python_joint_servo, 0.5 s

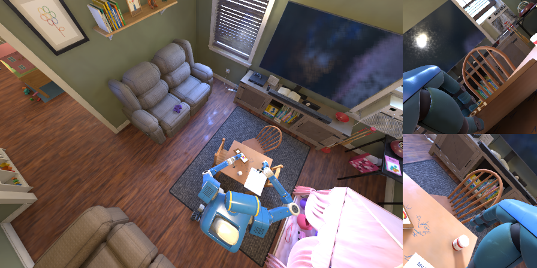R joints 57 61 -55 113 -131 76 -116, 583 -176 824, 0 0 -100, 100 0 0, 96, tips 15 -12 123, 21 106 124, 4 106 125. L joints 21 18 -31 74 10 -12 17, 667 62 605, 53 -24 -82, -74 35 -58, 3, tips 15 -36 125, 21 -54 124, 5 -54 124. Torso joints 462. Base. Camera -74 251 2292, 40 22 -89, 52 -86 3
right.servo_j([0.998, 1.073, -0.952, 1.979, -2.287, 1.329, -2.031])
right.gripper.move(0.096)
right.move_thumb(0.015, -0.012, 0.123)
right.move_index(0.021, 0.106, 0.124)
right.move_middle(0.004, 0.106, 0.125)
left.servo_j([0.364, 0.308, -0.533, 1.288, 0.166, -0.210, 0.297])
left.gripper.move(0.003)
left.move_thumb(0.015, -0.036, 0.125)
left.move_index(0.021, -0.054, 0.124)
left.move_middle(0.005, -0.054, 0.124)
torso.move(0.462)
base.move(0.000, 0.000, 0.000)

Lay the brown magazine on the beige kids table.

right.servo_j([0.998, 1.071, -0.952, 1.975, -2.287, 1.328, -2.033])
left.servo_j([0.283, 0.232, -0.485, 1.077, 0.095, 0.178, 0.259])
left.gripper.move(0.000)
left.move_thumb(0.016, -0.050, 0.119)
left.move_index(0.021, -0.048, 0.122)
left.move_middle(0.004, -0.050, 0.122)
